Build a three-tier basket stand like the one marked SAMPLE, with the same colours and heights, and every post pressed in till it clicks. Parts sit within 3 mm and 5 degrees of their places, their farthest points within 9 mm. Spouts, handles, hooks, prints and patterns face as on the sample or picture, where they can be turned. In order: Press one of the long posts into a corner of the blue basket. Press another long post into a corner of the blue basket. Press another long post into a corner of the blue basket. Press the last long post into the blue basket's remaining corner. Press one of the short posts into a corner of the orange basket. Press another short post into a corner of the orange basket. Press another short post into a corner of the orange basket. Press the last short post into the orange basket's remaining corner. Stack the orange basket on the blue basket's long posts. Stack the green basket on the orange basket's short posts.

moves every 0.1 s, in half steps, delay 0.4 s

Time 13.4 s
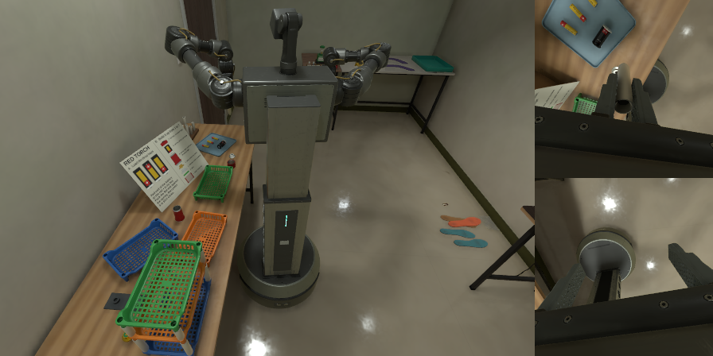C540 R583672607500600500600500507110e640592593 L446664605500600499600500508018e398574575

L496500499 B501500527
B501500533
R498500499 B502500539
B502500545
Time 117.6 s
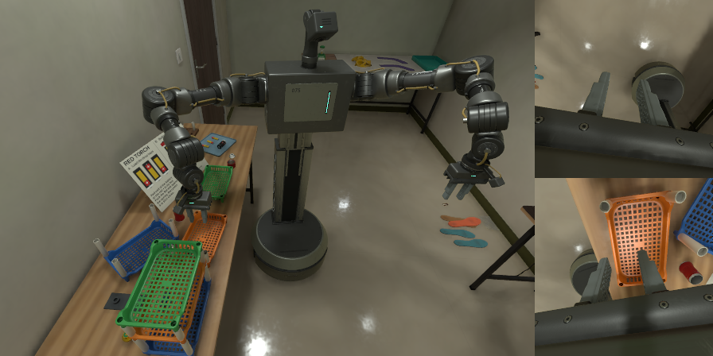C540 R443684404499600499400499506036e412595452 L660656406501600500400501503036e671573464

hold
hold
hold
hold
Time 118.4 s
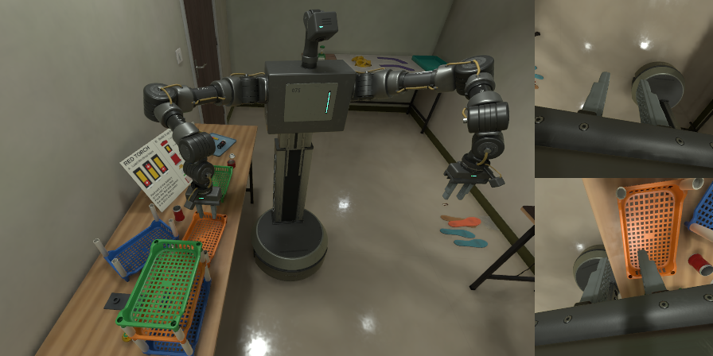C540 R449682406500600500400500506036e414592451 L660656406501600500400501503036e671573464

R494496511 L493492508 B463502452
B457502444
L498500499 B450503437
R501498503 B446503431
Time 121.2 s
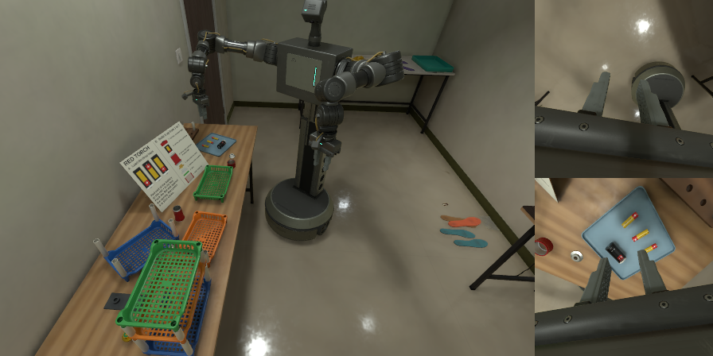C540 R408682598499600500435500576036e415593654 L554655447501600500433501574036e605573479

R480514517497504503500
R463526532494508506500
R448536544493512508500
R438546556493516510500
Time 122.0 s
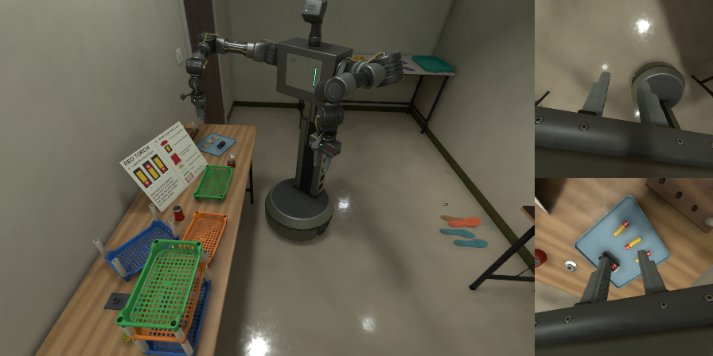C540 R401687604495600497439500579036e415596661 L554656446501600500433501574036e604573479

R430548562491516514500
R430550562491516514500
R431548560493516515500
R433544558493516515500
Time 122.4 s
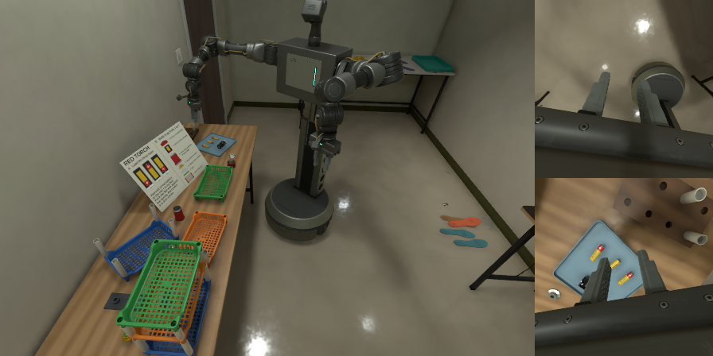C540 R387697616486599492449499586036e417603673 L554656446501600500433501574036e605573479

R441540553494514513500
R456530540497512510500
R473518525498508506500
R486508510
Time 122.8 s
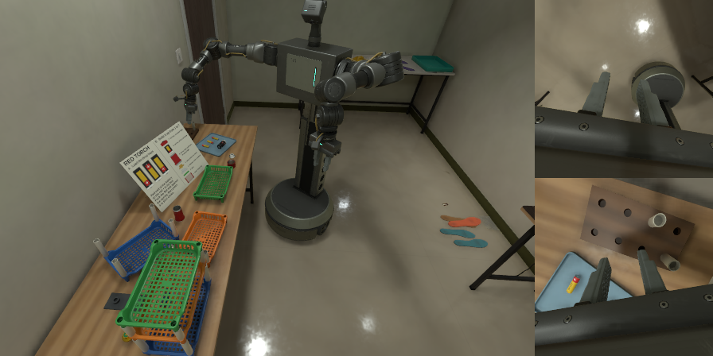C540 R372707629476596489459500591036e419608681 L554655446501600500433501574036e605573479

R497502503499500502500
hold
hold
hold
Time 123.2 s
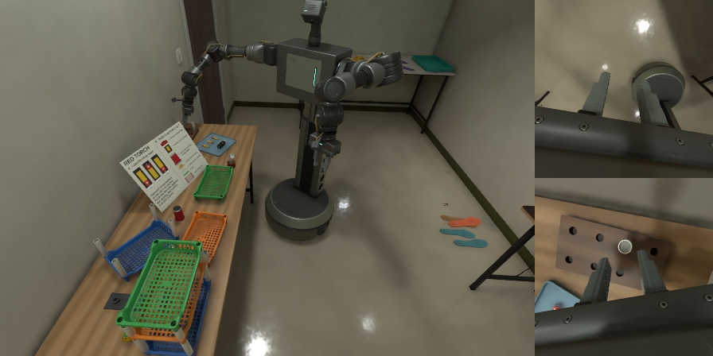C540 R363714638468594489467500594036e419612683 L554655446501600500433501574036e605573479

R495512496
R491528495
R483548493
R480558491
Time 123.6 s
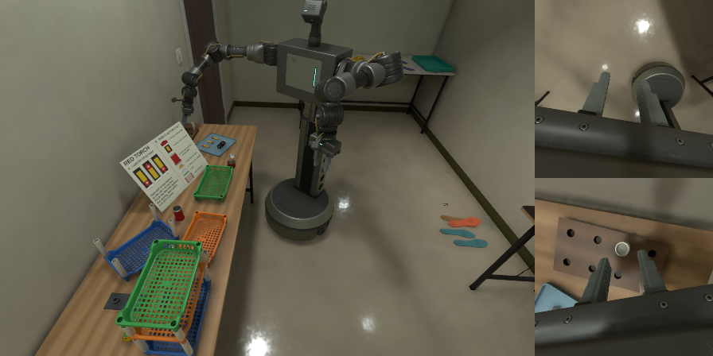C540 R362714639468594489467500594036e419613683 L554656446501600500433501574036e605573479

R482552492
R487538496
R494518498
hold
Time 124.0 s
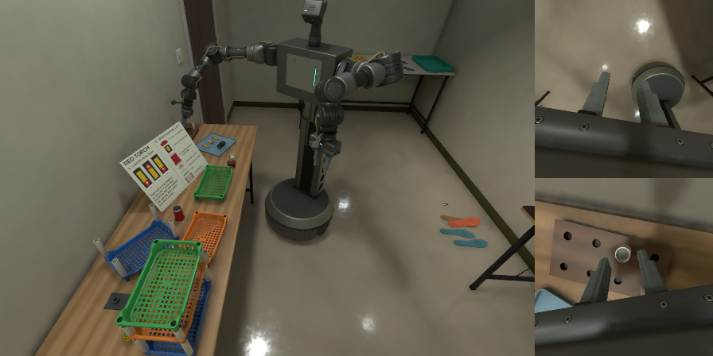C540 R360719638468594489467500594036e418616679 L554655446501600500433501574036e605573479

hold
R500498500499500502464
hold
hold
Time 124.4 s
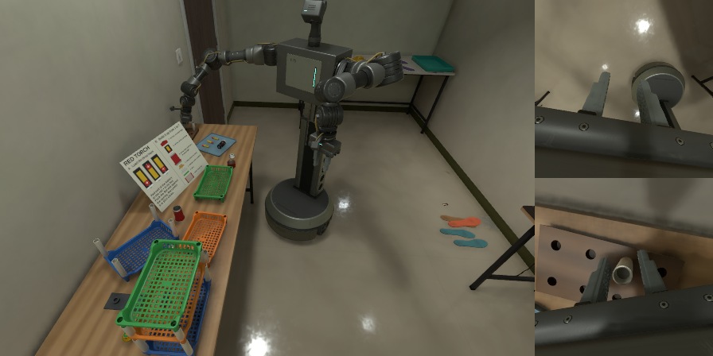C540 R357728637468594489467500594036e417621673 L554656446501600500433501574036e605573479

R500500500
R500498500
R500486500
R503470499
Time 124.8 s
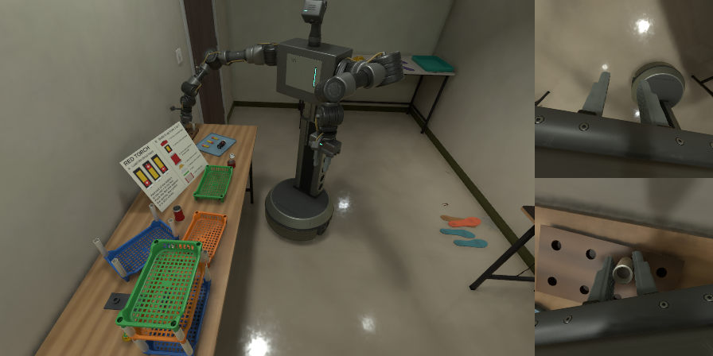C540 R357728637467594489467500594019e417621673 L554656446501600500433501574036e605573479

R508450496
R518436489
R537428476
R554428463501500498500
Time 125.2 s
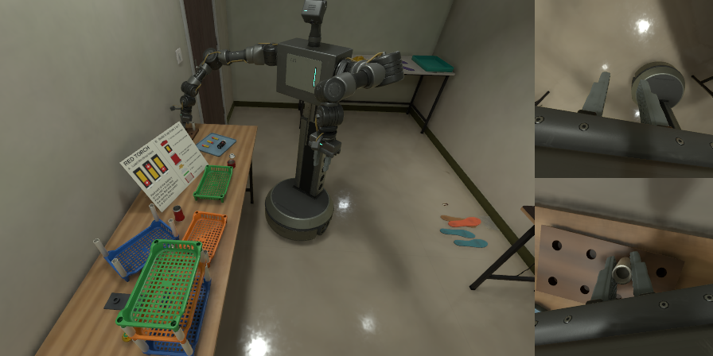C540 R357727637467594489467500594018e417621673 L554656446501600500433501574036e605573479

R565430455e504466520
R570432453e501466509
R572436452
R575436450
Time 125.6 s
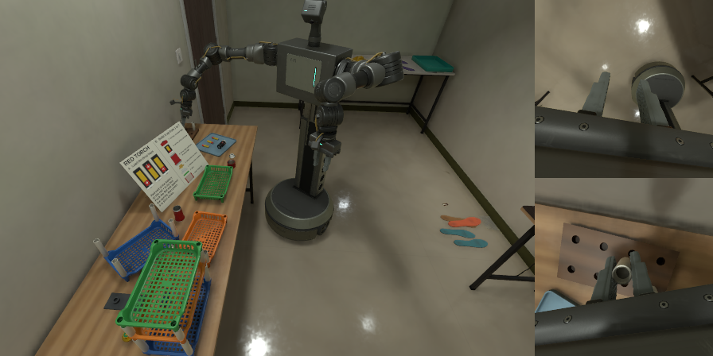C540 R361715634467594488467500594018e418614680 L554655446501600500433501574036e604573479

R573436450
R572436452
R569440455
R564446457e492470466
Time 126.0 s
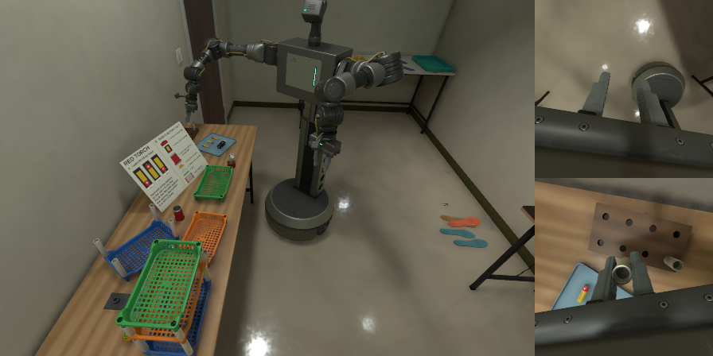C540 R375700624467594489467500594018e419608683 L554656446501600500433501574036e604573479

R546460466e493472468
R530474478
R516488490
hold
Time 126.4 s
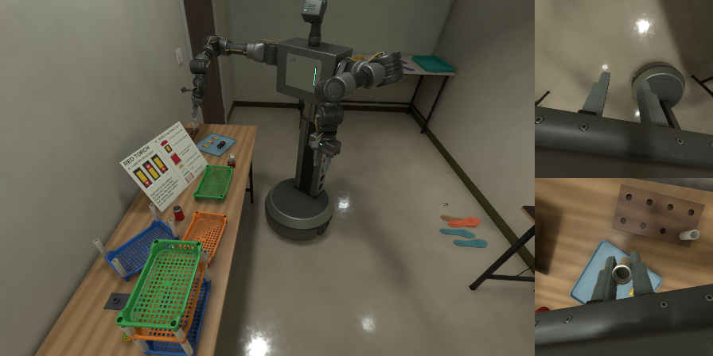C540 R390687615467594488467500594018e418603680 L554656446501600500433501574036e604573479

hold
hold
hold
B500500502
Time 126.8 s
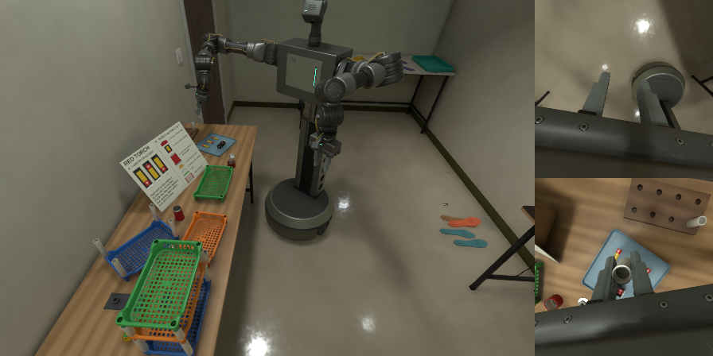C540 R397681610467594489467500594018e417599675 L554656446501600500433501574036e604573479

B501500510
B503500521
R501500496 B505500531
L506502495 B507500538
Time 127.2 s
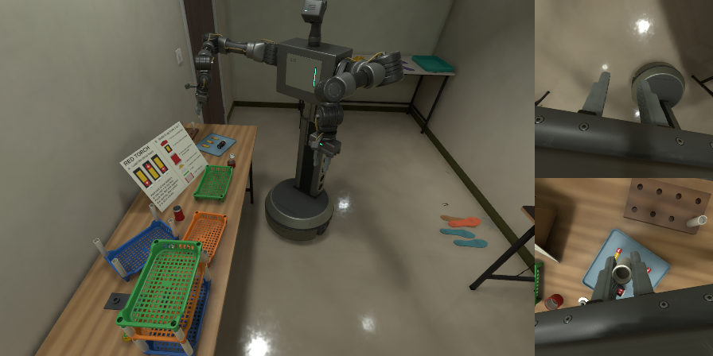C540 R397681610468594489467500594018e417599675 L554656446501600500433501574036e604573479

R502498494 B508500546
B509500554
B509501562
R503500499 L502500501 B510501568
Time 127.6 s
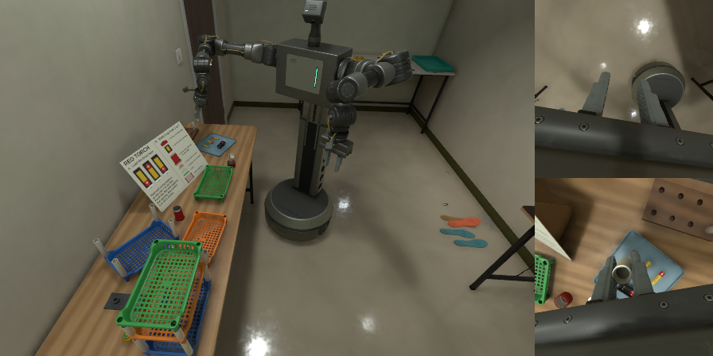C540 R397681595469594486460500592018e414599664 L567655445501600500427501568036e613573480

B511501572
L504502499 B512501574
B512501575
R500498500 B511501576
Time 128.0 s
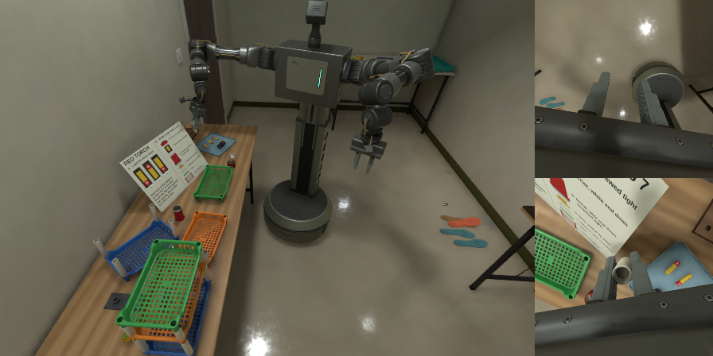C540 R403681560472594481444500583018e406599633 L597655443501600500416501554036e634573486

B511501576
B510501572
B510501567
B509501563
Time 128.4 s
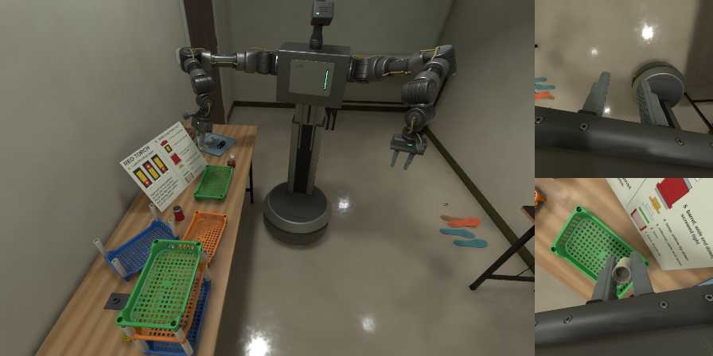C540 R419681518477594475426500567018e405599590 L636656450501600500406501533036e661573500

B508501556
L497498501 B506501549
R497500503 L497498501 B505501539
B504501530
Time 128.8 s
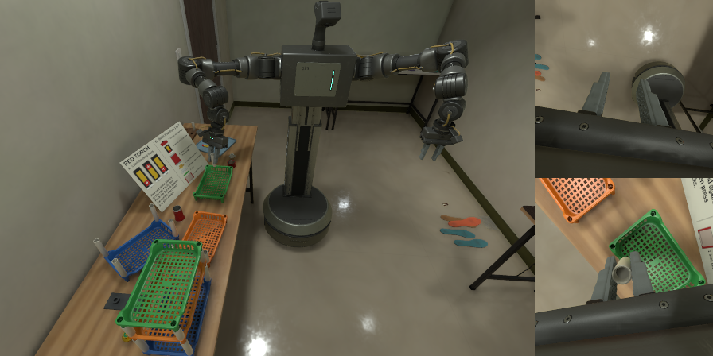C540 R443681483483594471413500550018e414599550 L669656464500600500401500512036e683573520

R497500503 L496498499 B502501520
hold
R495500503 L496498499
hold
